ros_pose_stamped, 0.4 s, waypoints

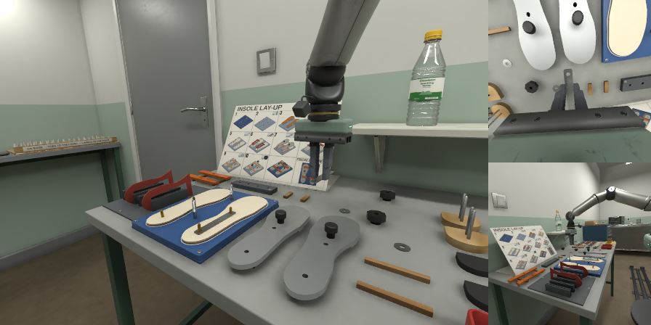R 668 155 81, 0 1 -100, 8 100 1, 15. Base. Camera 171 -1 222, 78 58 -22, 59 -81 -3
pose: {position: {x: 0.6678, y: 0.1549, z: 0.0805}, orientation: {x: 0.040, y: 0.999, z: 0.003, w: 0.000}}
gripper: {position: 0.0148}
base: {forward: 0.0000, left: 0.0000, turn_left: 0.000}

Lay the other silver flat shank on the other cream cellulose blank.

pose: {position: {x: 0.5645, y: 0.2814, z: 0.0958}, orientation: {x: 0.023, y: 1.000, z: 0.001, w: 0.001}}
gripper: {position: 0.0000}
base: {forward: 0.0000, left: 0.0001, turn_left: 0.000}
